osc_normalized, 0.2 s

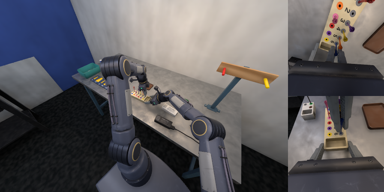R 445 408 882, -15 75 -64, 98 20 0, 70. L 454 452 924, 9 -15 -98, 85 52 0, 9. Camera 31 59 1502, 49 48 -73, 70 -72 0

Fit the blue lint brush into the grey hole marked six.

[0.000, 0.000, 0.000, 0.000, 0.000, 0.000, -0.15, 0.003, 0.000, -0.011, 0.000, 0.000, 0.000, 0.65]
